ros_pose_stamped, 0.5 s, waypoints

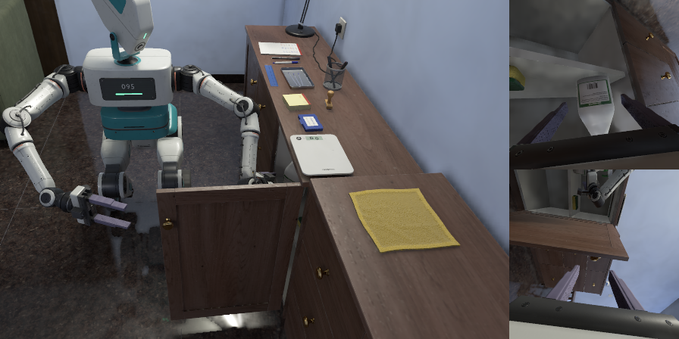R 662 12 224, 40 92 0, 0 0 100, 70. L 385 612 87, -54 72 -44, -80 -60 0, 128. Camera 1595 228 1156, -76 16 -62, 15 99 7
right_pose: {position: {x: 0.6620, y: 0.0123, z: 0.2244}, orientation: {x: 0.145, y: 0.693, z: 0.692, w: 0.145}}
right_gripper: {position: 0.0704}
left_pose: {position: {x: 0.3852, y: 0.6120, z: 0.0868}, orientation: {x: -0.760, y: 0.380, z: 0.471, w: 0.236}}
left_gripper: {position: 0.1280}

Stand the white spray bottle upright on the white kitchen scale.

right_pose: {position: {x: 0.6621, y: 0.0122, z: 0.2244}, orientation: {x: 0.145, y: 0.692, z: 0.692, w: 0.145}}
left_pose: {position: {x: 0.3441, y: 0.6656, z: 0.0736}, orientation: {x: -0.760, y: 0.381, z: 0.471, w: 0.236}}
left_gripper: {position: 0.1240}
